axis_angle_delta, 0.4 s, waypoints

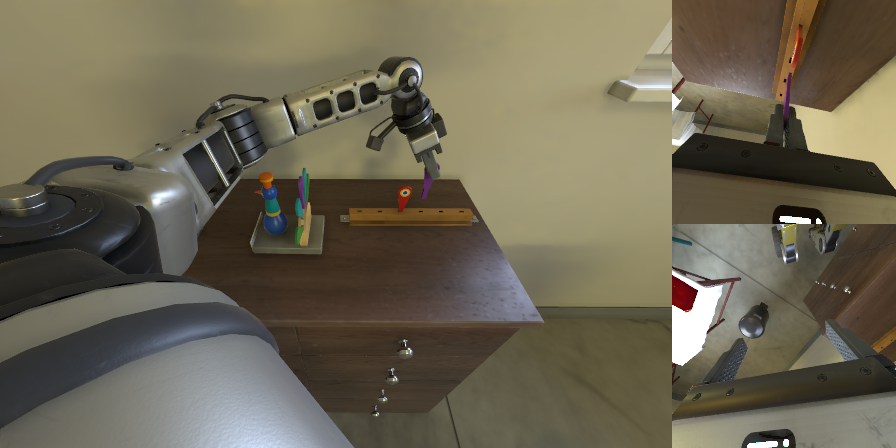R 280 -195 352, 0 0 -100, 0 100 0, 110. L 590 248 140, 35 -35 -87, 71 70 0, 4. Base. Head 45 44. Camera 99 58 446, 52 51 -69, 70 -71 0

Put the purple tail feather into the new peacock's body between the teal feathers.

right position: 0.0 0.0 0.0
left position: -2.2 2.5 11.1; rotation: 0.00 -0.10 -0.99 0.6; gripper: 0.0
base: 0.0 0.0 0.0
head: -0.1 0.0
